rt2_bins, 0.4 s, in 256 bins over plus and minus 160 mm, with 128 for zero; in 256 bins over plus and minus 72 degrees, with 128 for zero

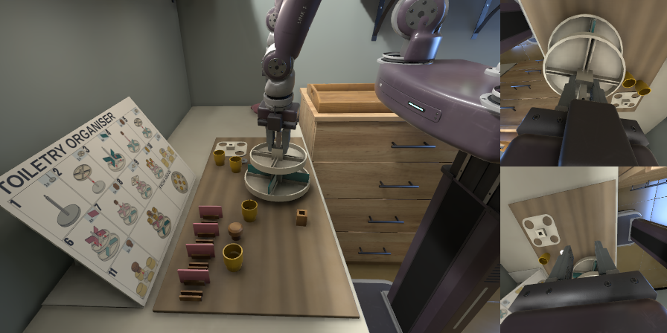R 389 -308 209, 0 0 -100, -100 0 0, 42. L 391 -74 141, -4 -16 -99, 96 -29 0, 29. Base. Camera 437 529 449, 5 -85 -52, -100 -4 -2

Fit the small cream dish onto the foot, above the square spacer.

0 128 128 128 128 128 128 142 128 129 126 128 128 128 255 128 128 128
